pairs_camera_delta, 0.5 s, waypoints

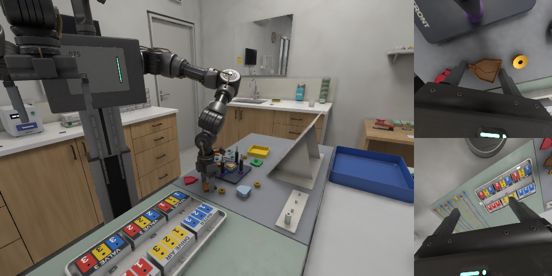R -340 -58 428, 3 94 33, 80 -22 55, 110. L 2 202 804, 3 94 33, 40 29 -87, 73. Camera 465, -3 -94 -33

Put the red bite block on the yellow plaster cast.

R: position x=+0 y=+0 z=+0 | L: position x=-1 y=-14 z=-4 rotation rx=+0.0 ry=+0.5 rz=+0.2
